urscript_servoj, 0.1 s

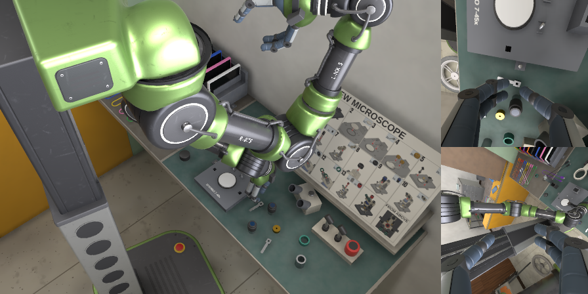R joints -3 39 124 -47 108 -21, 341 -55 1445, -46 54 -71, 61 -39 -69, 66, tips 0 -42 146, 12 41 147, -12 41 147. L joints -49 6 70 -37 -65 -100, 397 -59 787, -7 -1 -100, 95 32 -7, 17, tips 0 17 144, 12 -17 146, -12 -18 146. Torso joints 764. Base. Camera -59 -692 1991, 28 56 -78, 89 -45 0
servoj([-0.0483, 0.6817, 2.1612, -0.8205, 1.8815, -0.3742]) # right
rq_move(122) # right
set_thumb([0.000, -0.042, 0.146]) # right
set_index([0.012, 0.041, 0.147]) # right
set_middle([-0.012, 0.041, 0.147]) # right
servoj([-0.8512, 0.1039, 1.2143, -0.6492, -1.1426, -1.7461]) # left
rq_move(221) # left
set_thumb([0.000, 0.017, 0.144]) # left
set_index([0.012, -0.017, 0.146]) # left
set_middle([-0.012, -0.018, 0.146]) # left
set_torso([0.764])
set_base([0.000, 0.000, 0.0000])

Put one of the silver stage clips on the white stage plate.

servoj([-0.0274, 0.4194, 2.1401, -1.0589, 1.7371, -0.5725]) # right
rq_move(166) # right
set_thumb([0.000, -0.030, 0.146]) # right
set_index([0.012, 0.029, 0.147]) # right
set_middle([-0.012, 0.029, 0.147]) # right
servoj([-0.8410, 0.1190, 1.1541, -0.6298, -0.9897, -1.8735]) # left
rq_move(216) # left
set_thumb([0.000, 0.019, 0.145]) # left
set_index([0.012, -0.018, 0.146]) # left
set_middle([-0.012, -0.017, 0.146]) # left
